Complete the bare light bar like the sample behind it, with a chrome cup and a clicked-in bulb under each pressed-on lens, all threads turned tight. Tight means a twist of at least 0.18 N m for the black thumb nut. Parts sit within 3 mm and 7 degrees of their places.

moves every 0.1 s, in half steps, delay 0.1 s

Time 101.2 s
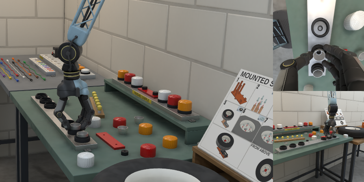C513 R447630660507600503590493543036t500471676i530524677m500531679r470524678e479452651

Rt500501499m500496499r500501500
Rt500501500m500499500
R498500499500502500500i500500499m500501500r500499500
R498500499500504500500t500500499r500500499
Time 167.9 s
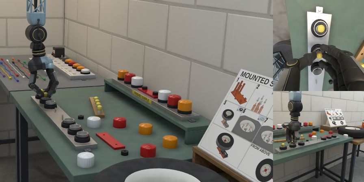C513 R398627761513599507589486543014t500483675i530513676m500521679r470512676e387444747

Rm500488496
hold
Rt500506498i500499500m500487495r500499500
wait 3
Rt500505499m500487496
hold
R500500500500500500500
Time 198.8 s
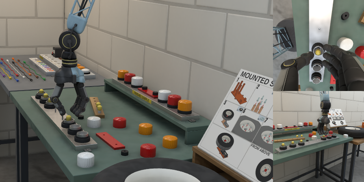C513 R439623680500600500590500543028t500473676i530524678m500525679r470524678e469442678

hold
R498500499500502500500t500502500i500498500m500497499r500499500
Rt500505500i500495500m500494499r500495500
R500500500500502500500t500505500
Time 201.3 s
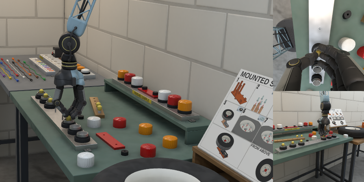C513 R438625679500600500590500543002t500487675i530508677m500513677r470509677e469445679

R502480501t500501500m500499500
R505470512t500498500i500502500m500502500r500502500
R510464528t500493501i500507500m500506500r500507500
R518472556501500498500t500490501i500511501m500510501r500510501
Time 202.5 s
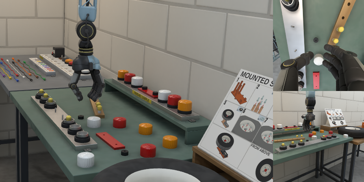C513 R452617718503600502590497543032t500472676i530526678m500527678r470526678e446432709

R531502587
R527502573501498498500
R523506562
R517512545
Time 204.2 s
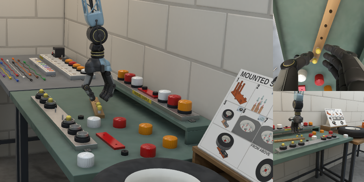C513 R462626745505600503590495543031t500472676i530526678m500526678r470526678e431447726

R498528499
R500518500
R501512498
hold
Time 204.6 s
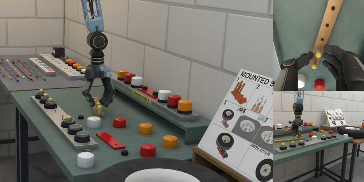C513 R462631745504600503590495543031t500472676i530526678m500526678r470526678e432451726

hold
hold
hold
R500500500500502500500t500503500i500498500m500498500r500498500
Rt500506500i500495500m500495500r500495500
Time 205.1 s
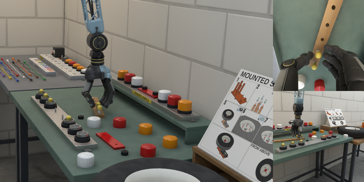C513 R462632744504600503590495543031t500472676i530526678m500526678r470526678e432452726

R500500500500502500500i500495500m500495500r500495500
R500498500500504500500t500506500i500495500m500495500r500495500
Rt500505500i500495500m500495500r500495500
R500498500500502500500t500502500i500499500m500499500r500499500
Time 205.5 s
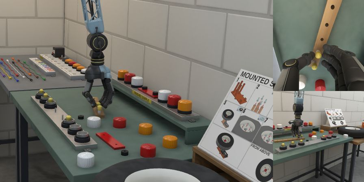C513 R462632744504600503591495541021t500477676i530521678m500521678r470521678e432452726

R500490500t500506498i500497499m500497499r500497499
R500478500t500510496i500496498m500495498r500496498
R499462496t500512495i500495498m500493498r500494498
R496448486t500509496
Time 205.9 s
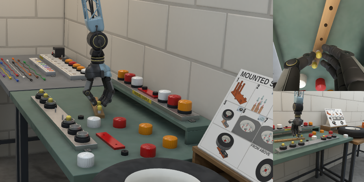C513 R462629745505600503591495540016t500481676i530518677m500520678r470518677e432449726

R494438467t500508497i500497499m500490497
R491436443
R488450419500500500500i500498500m500489496r500499500
R484466405
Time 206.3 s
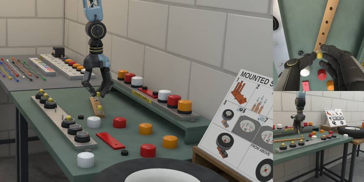C513 R461617738505600503591494540015t500483674i530514676m500522679r470513676e434435721

R480482395499498502500
R481492393
R481498393
R480500395t500506498e570500404
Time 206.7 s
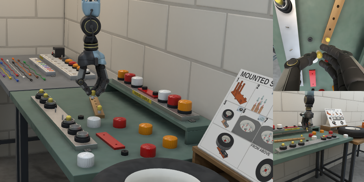C513 R457612716505600503591494541015t500483675i530513676m500521679r470513676e448428705

R480502395e566504401
R481502393499498502500t500505498i500501500
R480502395t500505499m500490497
R480502397r500501500
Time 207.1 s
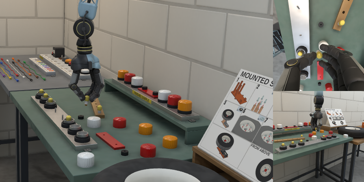C513 R452612690505600503590494542015t500483675i530513676m500521678r470513676e465429679

R482502402
R484504409
R485506420t500505499i500501501m500492498
R487508433t500504499m500493498r500501501
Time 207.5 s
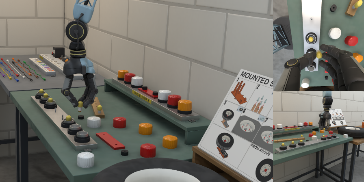C513 R449612671505600503590494542015t500482676i530513676m500521678r470513676e471431664

R492514453500498500500t500503499
R494522473t500502499i500501500m500494498r500502501
R497522489t500501499i500501500
R499518497i500502500m500495498
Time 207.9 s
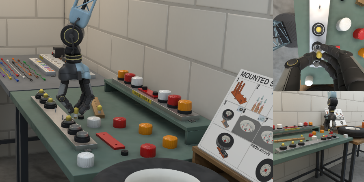C513 R447616660505600503590494543016t500481676i530515677m500521679r470515677e476437653

Ri500502501m500496499r500501501
R500502500t500503499i500501500m500495498
Rt500506498i500499500m500493498r500499500
Ri500498499r500498499
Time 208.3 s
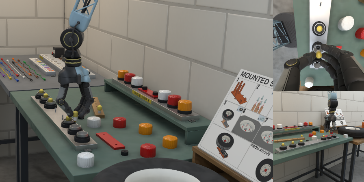C513 R447618660505600503590495543016t500481676i530516677m500520678r470516678e476438653

hold
Ri500499500
Rt500504499
hold
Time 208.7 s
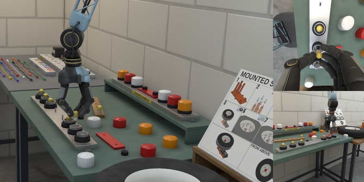C513 R447618660505600503590495543016t500481676i530515677m500520678r470514677e476438653

R500502500m500494499r500501500
R498508499501500498500t500503499i500501500m500495499
R498516499503500497500
R498526499504500495500t500502499
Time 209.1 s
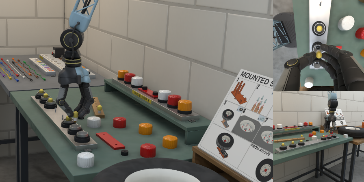C513 R447619660505600504590494543016t500481676i530515677m500520679r470515677e477440652

R501532498504500493500i500501500m500496498r500501500
R498532499t500501499
R498526499t500503499m500494498
R498518499t500505498i500499500r500499500
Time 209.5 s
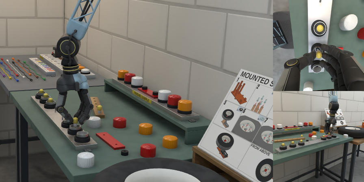C513 R447625660509599506590490543016t500481676i530516677m500520678r470516677e478447650

R500510500t500508497i500497499m500492498r500497499
Rt500510496r500496499
R502504501t500509497i500497499m500491497r500497499
Rt500508498
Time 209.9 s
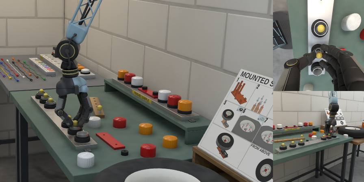C513 R447627660509599506590490543015t500482675i530514677m500520679r470513677e479450650

R500502500t500506498m500492497
R500500500t500505498i500501500r500501500
hold
Rt500505499m500490497
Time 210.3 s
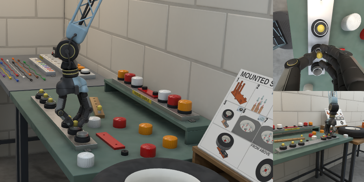C513 R447627660508599506590490543015t500483675i530513676m500521679r470512676e479449650

hold
Rt500504499m500491497
R500502500t500502499m500496499
R500504500500502500500t500500499m500501500
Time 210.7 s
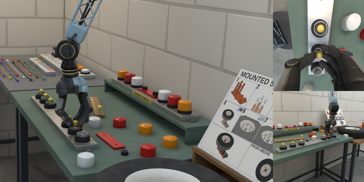C513 R447627660509599506590490543015t500483676i530514676m500521678r470513676e479449650

R500504500500504500500t500499500i500501500r500501500
R500502500500504500500m500501500
Rt500498500i500502500r500502500
R500502500500502500500t500496500i500503500m500502500r500503500
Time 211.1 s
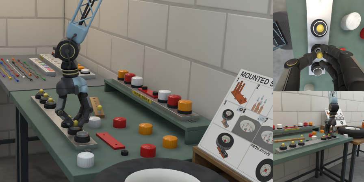C513 R447627660509599506591490541018t500482675i530514676m500523679r470514676e479450650

R500500500t500492500i500506500m500505499r500507500
R500496500t500491501i500507501r500507501
R500492500m500502500r500507502
R500490500499500502500t500497500i500504501m500499500
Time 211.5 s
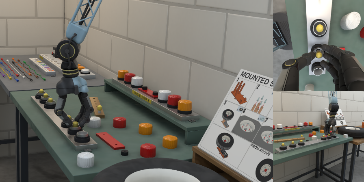C513 R447627660509599506591490540027t500476675i530519677m500527678r470519676e479449649

R502488501496498505500i500503501m500497500
R504486501496498507500
R503486503495498509500t500500501r500501500
R504488501493498508500
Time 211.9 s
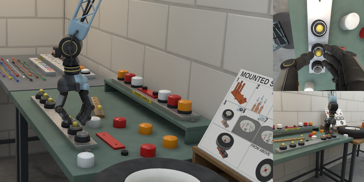C513 R447625660506600504591493541029t500473675i530523678m500525678r470523678e478445652

R503492503494498506500
R501494503496498505500t500501500
hold
hold
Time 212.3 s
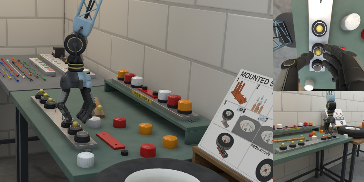C513 R448623661500600500590500543028t500473676i530524678m500525678r470524678e475441659

hold
hold
Rt500503500i500498500m500497500r500497500
R500500500500502500500t500505500i500495500m500495500r500495500
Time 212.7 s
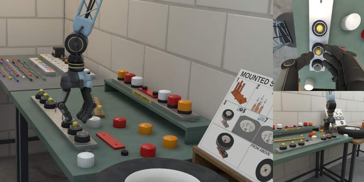C513 R448623660500600500590500543028t500474676i530524678m500525678r470524678e475441659

R500500500500504500500t500505500r500495500
Rt500505500i500495500m500495500r500495500
R500500500500502500500t500505500i500495500m500495500r500495500
Rt500505500i500495500m500495500r500495500
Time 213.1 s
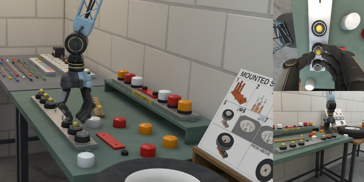C513 R448623660500600500591500541018t500478676i530519678m500520678r470519678e475441658

R501504498500498500500t500505500i500495500m500495500r500495500
R501508498500496500500t500505500i500495500m500495500r500495500
R500510500500496500500t500505500i500495500m500495500r500495500
R500512500t500505500i500495500m500495500r500494500
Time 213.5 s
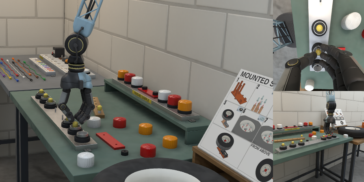C513 R448624660500600500591500542007t500484676i530514678m500514678r470513678e476442658

R500516500t500505500i500495500m500495500r500495500
R500518500t500502499i500500499m500499499r500499499
R500524500t500504498i500499499m500497499r500499499
R500528500
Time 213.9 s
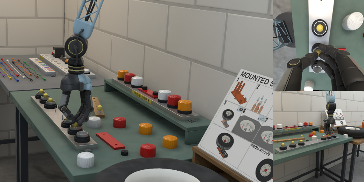C513 R448625660500600500590500543002t500487676i530509678m500512678r470508678e476445659

R502528501
R502524501
R502518501
R502510501
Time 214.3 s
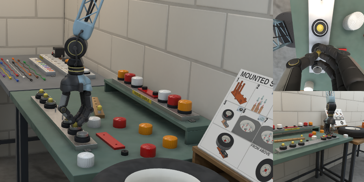C513 R448626660500600500590500543002t500487675i530509677m500513677r470508678e476445659

R502502501
R500498500
R500498500
hold
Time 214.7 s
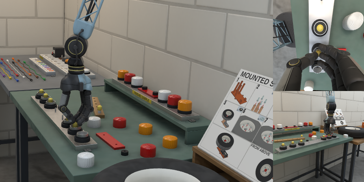C513 R448625660500600500590500543002t500487675i530509677m500512678r470508678e476444659

hold
R500490500t500501500m500498500
R501478504t500499500m500500499
R503470516i500502500m500502500r500502500
R508466534t500494500i500506500m500506500r500507500
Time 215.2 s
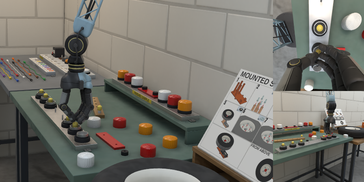C513 R448622661500600500590500543000t500488675i530509677m500511678r470508678e475439660

R515472565501500498500t500490501i500510501m500508501r500511501
R520486590t500488501i500512501m500510500r500513501
R524494604501500498500t500487501i500513501m500511500r500513501
R525496606t500491500m500508500r500509500
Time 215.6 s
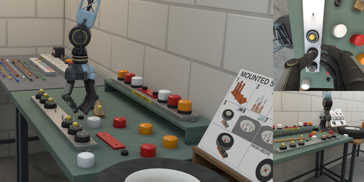C513 R452617676501600501590499543018t500479676i530519678m500520678r470519678e468433676

R525498606501500496500
R527498609
R527500609
R527500609501500496500
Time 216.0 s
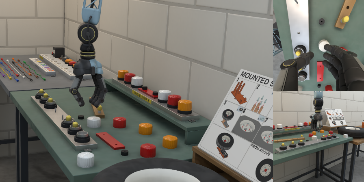C513 R457617700503600501590497543031t500472676i530526678m500526678r470526678e456432696

R524500604
R523500595
R520504584503500499500
R518506571
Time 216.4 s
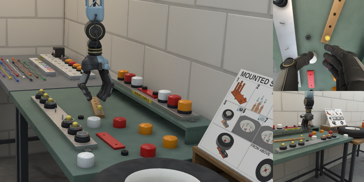C513 R461617720504600501590496543031t500472676i530526678m500526678r470526678e446433709

R514512550
R508516534501500498500
R505518518
R501516504
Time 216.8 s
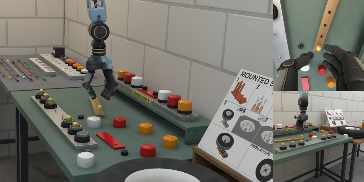C513 R464619732504600502590495543031t500472676i530526678m500526678r470526678e439437717

R501510498
hold
hold
hold
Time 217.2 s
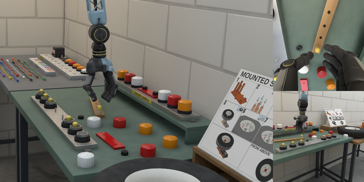C513 R465621732505600502590495543031t500472676i530526678m500526678r470526678e439440718

hold
R499508497
R499518497500498500500
R498528499
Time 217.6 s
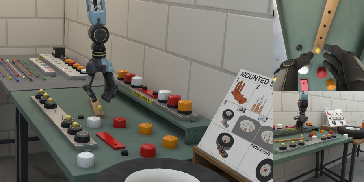C513 R464623732505600502590495543031t500472676i530526678m500526678r470526678e440441718

R500534500
R500534500
R500528500
R498518499
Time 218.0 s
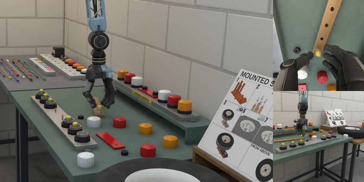C513 R464630732504600502590495543031t500472676i530526678m500526678r470526678e441448718

R500510500
hold
hold
hold
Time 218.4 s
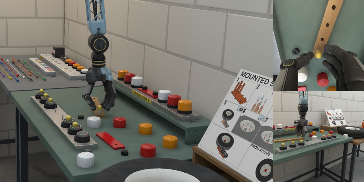C513 R464632732505600502590495543031t500472676i530526678m500526678r470526678e441449718

Rt500503500i500496500m500496500r500496500
R500500500500502500500t500505500i500495500m500495500r500495500
Ri500495500m500495500r500495500
R500500500500502500500t500505500i500495500m500495500r500495500
R500500500500504500500t500505500i500495500m500495500r500495500
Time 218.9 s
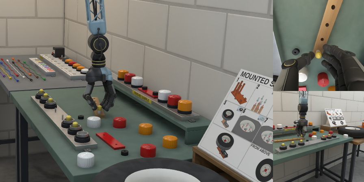C513 R464632732505600502590495542023t500476676i530521678m500522678r470522678e441449718

R500498500
R500490500t500502499i500498499m500498499r500498499
R499476497t500506498i500497499m500496499r500497499
R500458494t500510496i500496498m500494497r500496498
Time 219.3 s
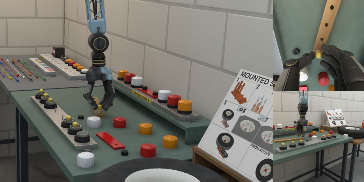C513 R464630732505600502591495541017t500479676i530517678m500519678r470517678e441449718

R500442485i500496498
R495436461t500509497i500496499m500492498r500496499
R494436433m500490497
R494450410
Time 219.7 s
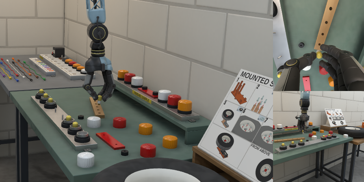C513 R464618726505600502591494541015t500483674i530513676m500521679r470513676e442437714

R493468395i500498500m500488496
R490486392499498502500r500499500
R490494390t500506498i500499500
R491498388e564498396
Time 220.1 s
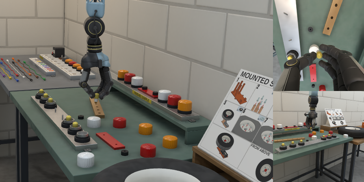C513 R462612704505600503591494542015t500483674i530511676m500521679r470512676e453427697

R491500388t500505499i500501500m500489497e561502391
R491502388500498500500t500504499m500491497r500501500e551504397
R488502390e545506397
R488500390t500503499i500501501m500492498r500502501
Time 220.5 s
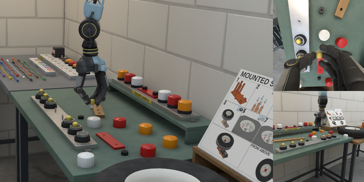C513 R460612679505600503590494543015t500482675i530512676m500520679r470512676e466427675

R490500390499500502500i500502501m500493498
R492502393t500502499
R493502401r500501500
R493504414t500501500i500501500r500501500
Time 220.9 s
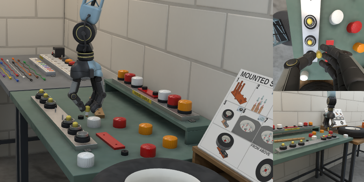C513 R458612656504600503590495543016t500481675i530513677m500520679r470513677e474429652

R493506429
R493514448t500503499m500493497
R496522467m500493498
R498522485
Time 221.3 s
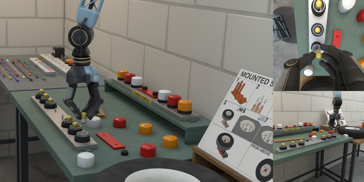C513 R457614642504600503590495543016t500480676i530514677m500519678r470514677e477431636

R501518496498498499500t500505498
hold
R499504502
R500500500
